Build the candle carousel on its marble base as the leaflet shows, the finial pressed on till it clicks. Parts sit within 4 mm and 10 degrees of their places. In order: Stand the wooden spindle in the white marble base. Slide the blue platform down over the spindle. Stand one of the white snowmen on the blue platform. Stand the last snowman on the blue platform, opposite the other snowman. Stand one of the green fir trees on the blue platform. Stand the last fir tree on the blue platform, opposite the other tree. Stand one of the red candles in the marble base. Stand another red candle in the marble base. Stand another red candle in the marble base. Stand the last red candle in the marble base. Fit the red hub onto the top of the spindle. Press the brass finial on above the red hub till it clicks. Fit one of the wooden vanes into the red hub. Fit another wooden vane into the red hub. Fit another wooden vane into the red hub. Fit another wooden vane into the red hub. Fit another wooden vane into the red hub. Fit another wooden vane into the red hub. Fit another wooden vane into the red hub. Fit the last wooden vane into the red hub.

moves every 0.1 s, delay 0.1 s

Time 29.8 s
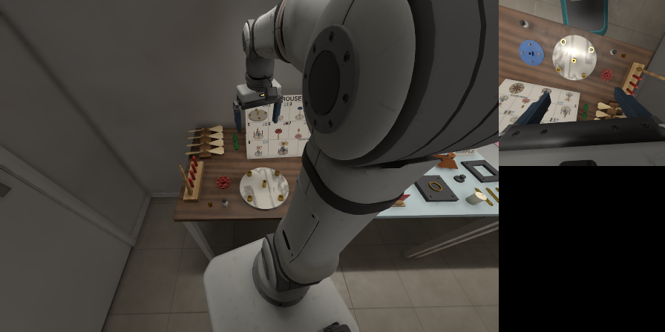C551 R506595366499600500407499464110e524514277

hold
B496500504
B487500514
B476499529
B466499543
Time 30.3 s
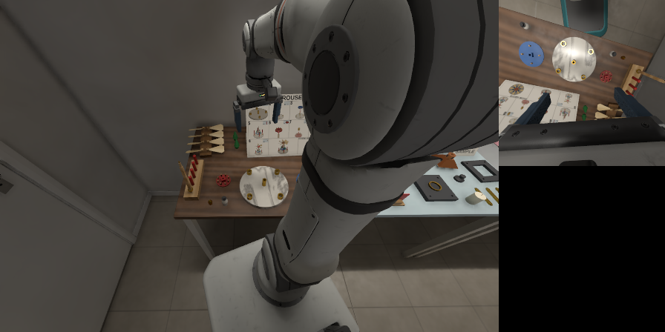C551 R506595366499600500407499464110e524514278

R500499498 B459499553
R499500499 B456499561
B459499564
B467499561
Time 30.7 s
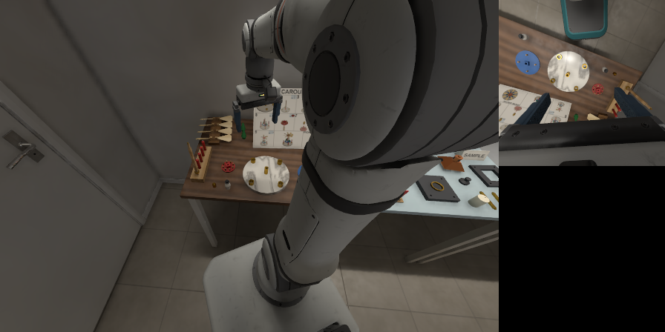C551 R506595366499600500407499464110e523514280

B477498551
B489497533
B501496517
R500501503 B513495509
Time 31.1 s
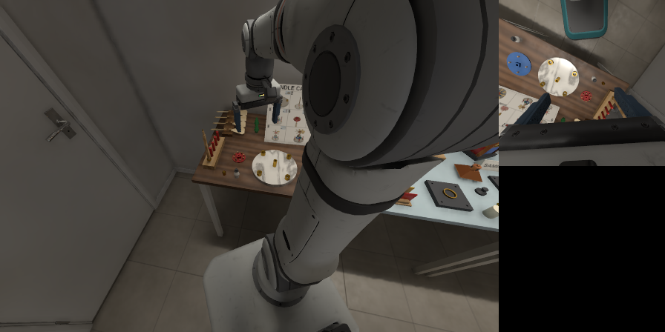C551 R506595366499600500407499464110e524514278

R500501503 B524495508
B533495508
B539496510
B542497512
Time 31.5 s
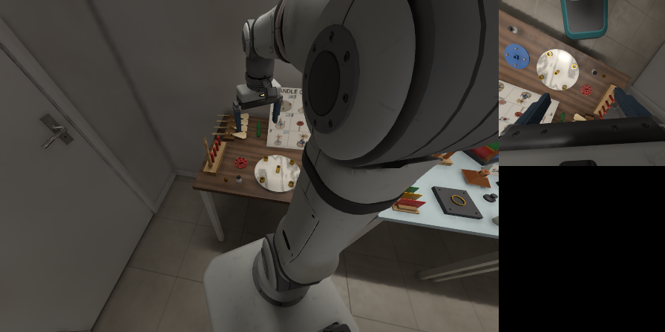C551 R506595367499600500407499464110e525514276

B542497512
B538498512
B531498514
R501499498 B521498514
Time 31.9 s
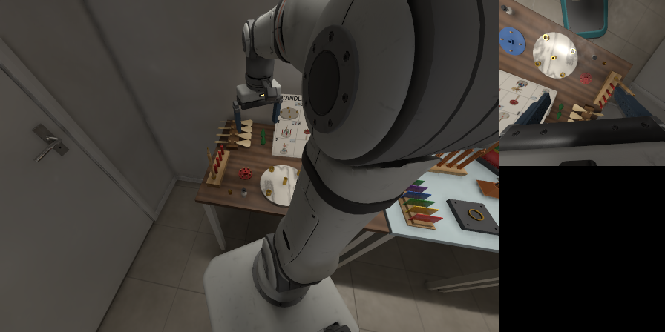C551 R506595366499600500407499464110e525514275

B510498514
B503498508
B503498493
B505499474
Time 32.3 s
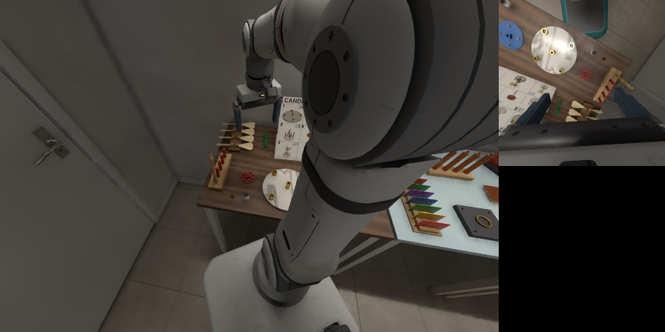C551 R506595366499600500407499464110e524514278

R500501502 B507499454
R501500501 B508498435
R501499499 B510497420
B511497410
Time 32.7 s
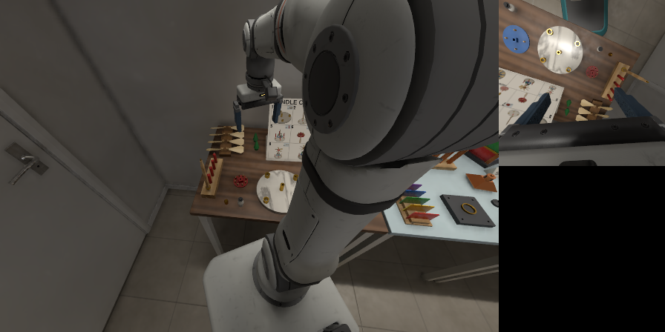C551 R507595367499600500407499464110e524514277

R501501501 B511498404
R500499498 B512496402
B513493405
B510496412
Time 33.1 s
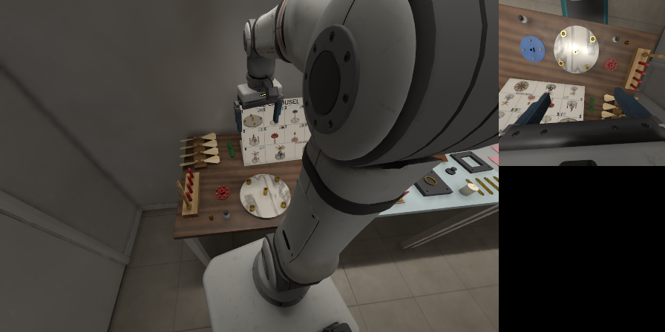C551 R507595367499600500407499464110e524514276

B509495420
B509491438
B504492453
B501493466
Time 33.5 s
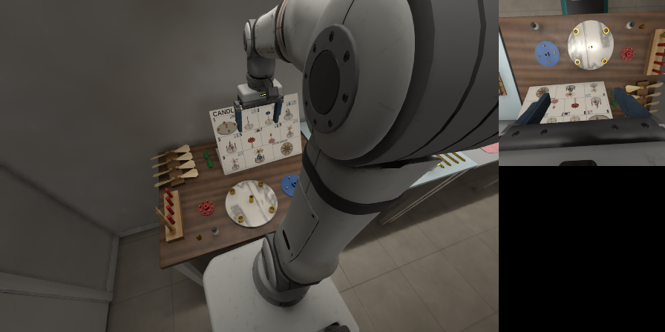C551 R507596366499600500407499464110e524514275

R497498495
R500501502
hold
hold
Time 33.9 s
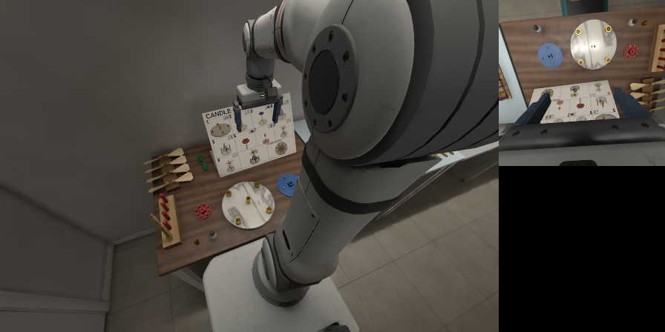C551 R506595366499600500407499464110e524514277

hold
hold
hold
hold
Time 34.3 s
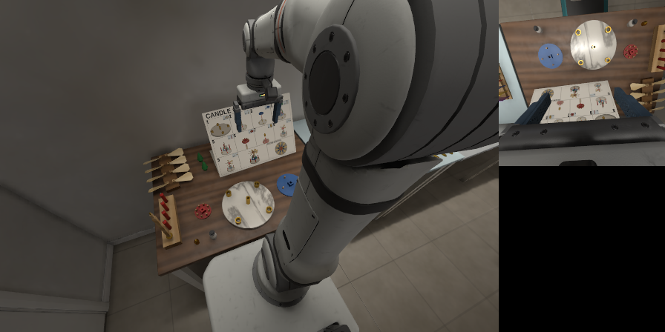C551 R506595366499600500407499464110e524514277

hold
hold
R481506486500500500460 B500500500
R463513471500500500460
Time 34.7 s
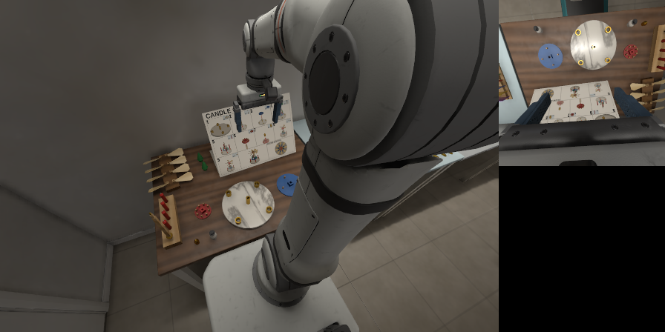C551 R506595366499600500407499464110e524514277

R453516463500500500460
R451516462500500501460
R450517462500500501460
R450517461500500501460
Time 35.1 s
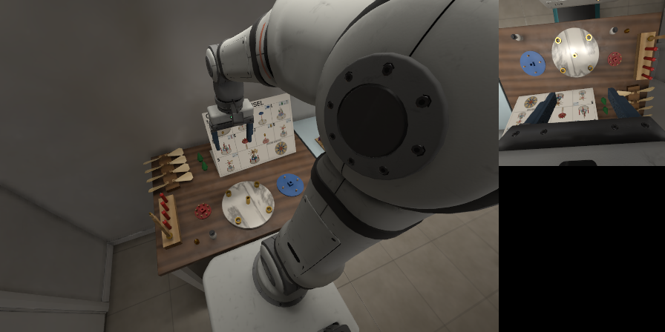C551 R486602350499600500407499464084e526514271

R450517461500500501460
R450516461499500501463
R449516460
R449516460
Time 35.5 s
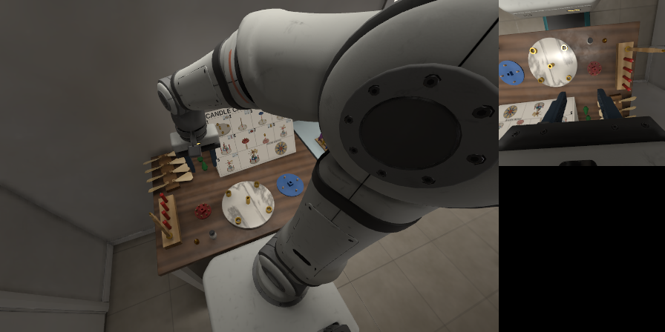C551 R464609333500600500407500464048e527514273

R450516460
R450516461
R453515464
R459513468
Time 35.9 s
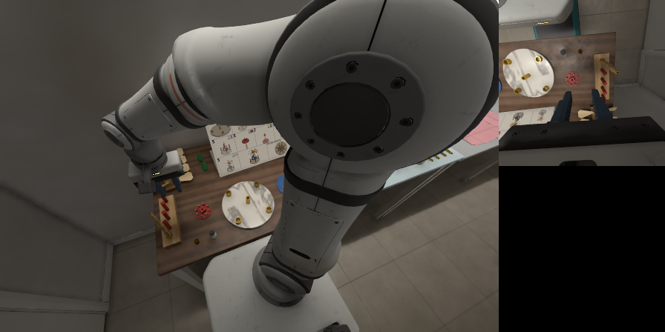C551 R444616316500600500407500464033e519514278

R469510475500499502500
R479508483
R489504492499500501500
R496501498
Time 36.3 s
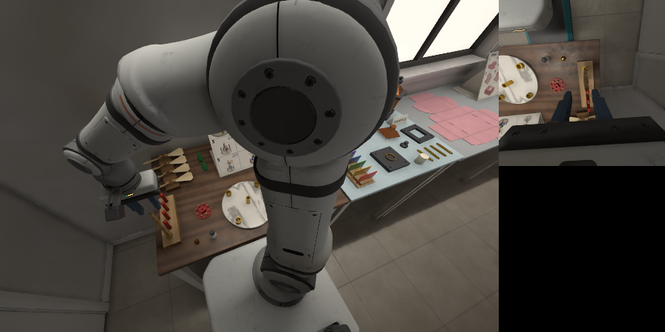C551 R432621306499600500407499463033e510515280

hold
hold
R497512498500500501500
R495524497500501502500
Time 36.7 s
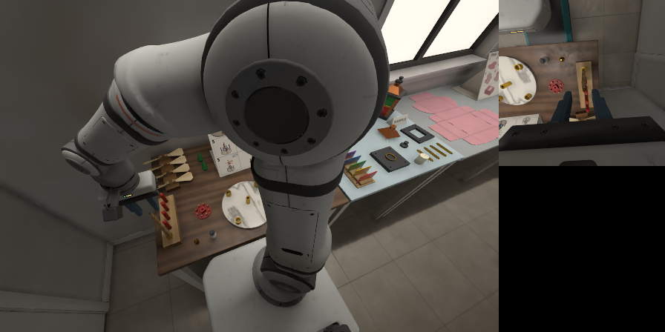C551 R431621306498600499407498463033e509515281

R496530498
R499530499
R500527500
R500523500
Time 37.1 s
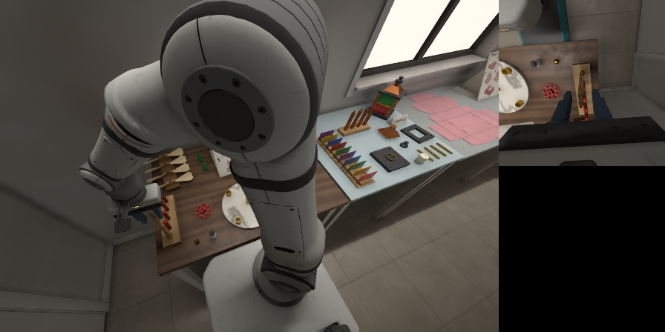C551 R430634305497600499407497464033e502516283

R500517500
R500512500499500500500
R500506500
hold
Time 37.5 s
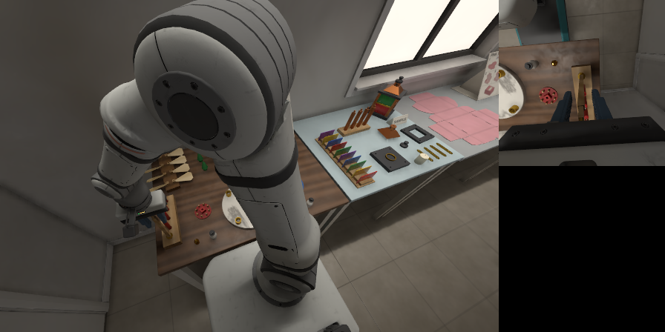C551 R430641305497600499407497464033e497518285

hold
hold
R500489500
R500479500
R501474500
